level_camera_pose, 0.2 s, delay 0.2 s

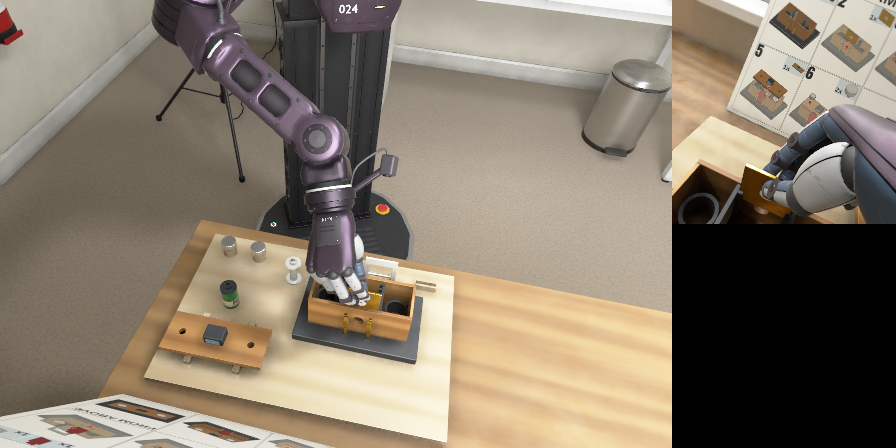R 53 533 381, 37 92 -14, -22 -6 -97, 0, tips 13 32 104, 20 45 106, 6 45 105, -8 35 51, -18 34 46. Camera 649, 3 73 69, 100 -4 0
R513633345537592486478494403000t500500500i500500500m500500500r500500500l500500500

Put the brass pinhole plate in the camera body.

R513637345539591485478494403000t500502500i500499500m500499500
